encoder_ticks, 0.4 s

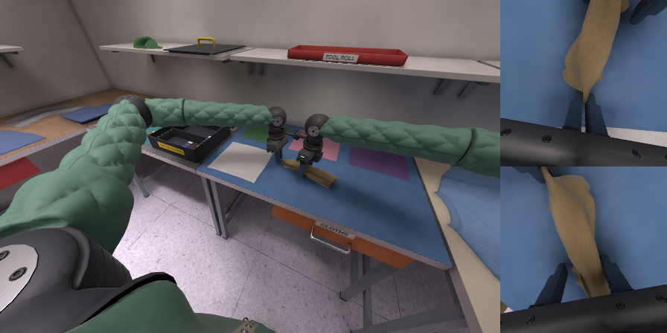R joints 92 25 -98 104 90 -82 10, 719 39 785, 0 0 -100, 93 -37 0, 52. L joints 89 47 -96 108 92 -74 -43, 753 161 778, 1 -19 -98, -98 21 -5, 7. Torso joints 503. Base. Camera 141 37 1270, 69 31 -66, 41 -91 0
3097,2336,931,3232,3068,1113,2162,52,3062,2584,960,3272,3097,1202,1561,7,503,0,0,2048

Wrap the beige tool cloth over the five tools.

3130,2338,940,3235,3103,1097,2160,58,3065,2584,961,3272,3100,1199,1561,8,498,0,0,2048
